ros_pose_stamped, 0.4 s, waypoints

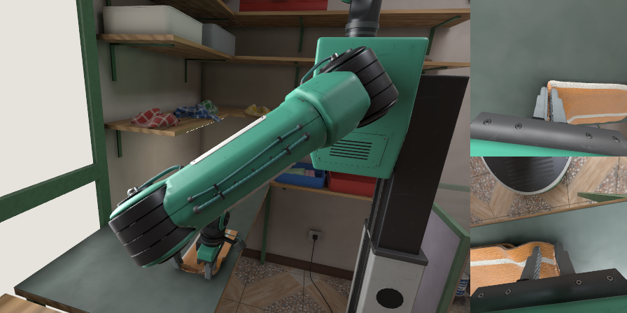R 379 140 818, 6 -11 -99, -3 99 -12, 26. L 485 155 826, -23 -22 -95, 4 -97 22, 5. Base. Camera 127 768 1387, 28 -92 -28, -95 -31 5
right_pose: {position: {x: 0.3795, y: 0.1405, z: 0.8176}, orientation: {x: -0.014, y: 0.998, z: -0.058, w: 0.028}}
right_gripper: {position: 0.0263}
left_pose: {position: {x: 0.4852, y: 0.1549, z: 0.8262}, orientation: {x: 0.987, y: 0.005, z: -0.116, w: 0.112}}
left_gripper: {position: 0.0046}
base: {forward: 0.0000, left: 0.0000, turn_left: 0.000}

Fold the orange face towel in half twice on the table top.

right_pose: {position: {x: 0.3798, y: 0.1367, z: 0.8203}, orientation: {x: -0.011, y: 0.999, z: 0.035, w: 0.025}}
right_gripper: {position: 0.0233}
left_pose: {position: {x: 0.4853, y: 0.1548, z: 0.8257}, orientation: {x: 0.987, y: 0.005, z: -0.116, w: 0.111}}
left_gripper: {position: 0.0049}
base: {forward: 0.0001, left: 0.0001, turn_left: 0.000}
